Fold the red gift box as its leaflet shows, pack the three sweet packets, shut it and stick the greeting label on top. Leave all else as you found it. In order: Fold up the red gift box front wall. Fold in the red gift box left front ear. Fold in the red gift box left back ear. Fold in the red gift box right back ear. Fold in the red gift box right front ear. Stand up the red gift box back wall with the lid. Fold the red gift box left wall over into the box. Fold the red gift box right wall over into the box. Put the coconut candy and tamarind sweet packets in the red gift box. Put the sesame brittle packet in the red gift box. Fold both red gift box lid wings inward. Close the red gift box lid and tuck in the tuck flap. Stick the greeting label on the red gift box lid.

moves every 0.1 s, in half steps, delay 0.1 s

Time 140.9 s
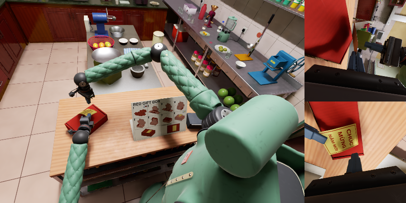C549 R414718418500600500417500555000e529623454 L422721397489529595497404529000e445726221

R470536450500506500500 L507536489e499498493
R475538456500504500500 L503534487e497496493
R484532471 L501528489e499498496
R492520484 L504524492e500500497
R498508491 L503512495e496496501
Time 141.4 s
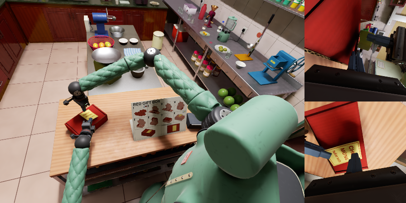C549 R408726409500600500419500558000e521627449 L423730395489529595496404529000e447727218

Le494494505
hold
L504496499
hold
hold
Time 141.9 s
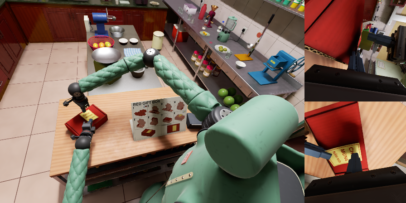C549 R408727408500600500419500558000e520628449 L423731394489529595496404529000e447728217

R503496500
hold
hold
R502498499
hold
hold
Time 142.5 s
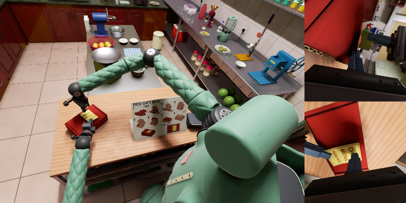C549 R408727408500600500419500558000e521628449 L423731394489529595496404529000e447728218

R502504499 L502496499501498502500
R502514499 L502496499501496502500
R502520499501500502500e483518488 L502498499500496500500
R500522497
R500520497
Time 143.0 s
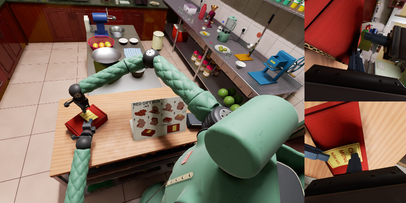C549 R408731408500600500419500558000e520630448 L423731394487529595496404529000e449730218

R502518499
R502516499
R503514497 L503496497500500500513
R503514500
R503512500 L503498497
